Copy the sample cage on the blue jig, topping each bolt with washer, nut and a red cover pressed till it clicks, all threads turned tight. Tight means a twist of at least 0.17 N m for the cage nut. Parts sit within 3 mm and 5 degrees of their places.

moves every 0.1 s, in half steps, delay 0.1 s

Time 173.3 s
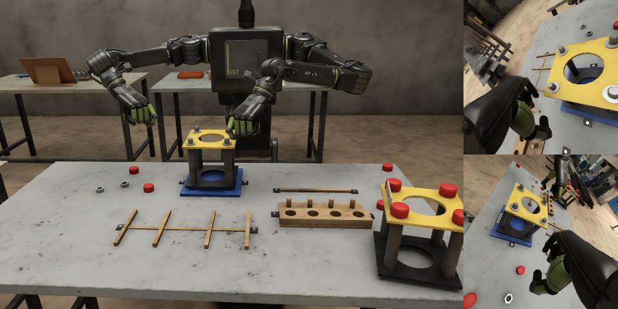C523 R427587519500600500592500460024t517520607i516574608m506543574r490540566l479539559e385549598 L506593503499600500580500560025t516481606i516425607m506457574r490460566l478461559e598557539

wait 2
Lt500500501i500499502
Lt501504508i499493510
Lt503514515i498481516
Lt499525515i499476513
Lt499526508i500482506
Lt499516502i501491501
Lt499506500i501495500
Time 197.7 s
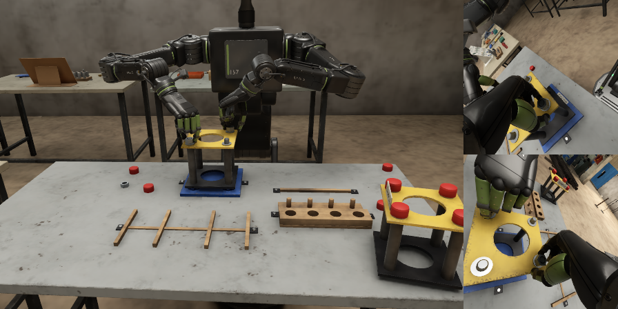C523 R462592505500600500577500436015t515527625i515570626m506543574r490540566l479539559e396551577 L500592537500600501594500467015t515473624i514430626m506457574r490460566l478461559e593559538

R552498512 L454500471i500502500
R557498558e496496504 L466498429
R528496567e483494524 L501496436
R487496544t505505499e478494533 L531496472t494494499
R453498491t501501499e486496520 L548498531t498498500
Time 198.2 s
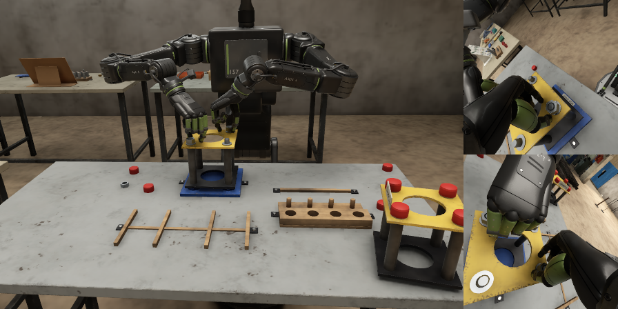C523 R469592512500600500577500436014t515526625i515567626m506543574r490540566l479539559e394550579 L494592527500600501594500467015t516474624i515433625m506457574r490460566l478461559e588559536

R445498446 L539498574
R475498436 L506500570t501500500
R514500460 L471500531i502508499
R552498512 L455498473i500502500
R559498558 L465498427
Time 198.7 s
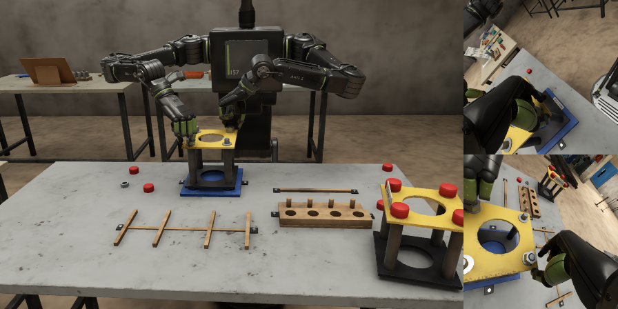C523 R465593503500600501577501436014t515526624i515567626m506543574r490540566l479539559e397550574 L495592538500600501594500467014t515473624i516433625m506457574r490460566l478461559e588560537

R528498567 L501498436
R487498544t504506500 L531498472t494494499
R450496490t501502500 L546498531t498498500e546498511
R443498446 L539498574
R475498436 L506500570
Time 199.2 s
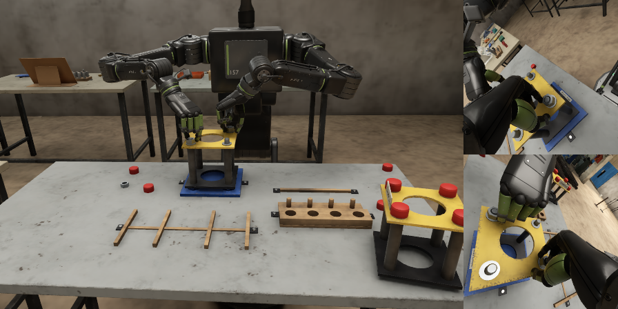C523 R465592510500600500578500437015t515527624i516571626m506543574r490540566l479539559e394550578 L498592532499600500594501467017t514473624i514426627m506457574r490460566l478461559e593559538

R516502462 L471500531i501508499
R552498514 L456498471i500502499
R557498558e496494504 L466498429
R528498567e483492524 L499498436
R487498542e478494533 L533498472
